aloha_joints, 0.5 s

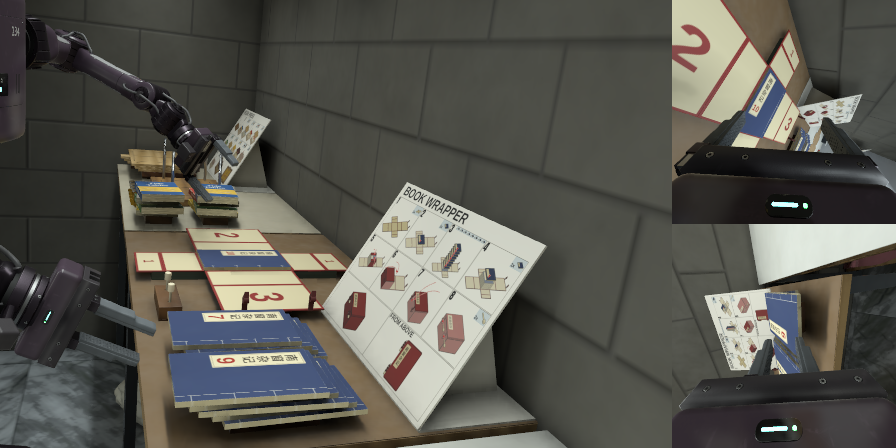R joints 33 97 -85 101 26 10 -7, 491 -475 114, 88 23 -42, -41 -11 -91, 32. L joints 100 96 -121 123 -18 0 -15, 498 279 180, 68 -46 -57, 48 -32 82, 110. Torso joints 742. Base. Camera 650 -1186 457, 9 97 -24, 99 -6 11
[1.747, 1.681, -2.113, 2.153, -0.321, -0.005, -0.257, 1.00, 0.583, 1.700, -1.481, 1.762, 0.450, 0.176, -0.127, 0.29, 0.742, 0.000, 0.000, 0.000]

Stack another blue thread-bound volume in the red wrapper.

[1.747, 1.682, -2.113, 2.154, -0.321, -0.005, -0.258, 1.00, 0.575, 1.529, -1.473, 1.622, 0.445, 0.148, -0.151, 0.29, 0.742, 0.000, 0.000, 0.000]
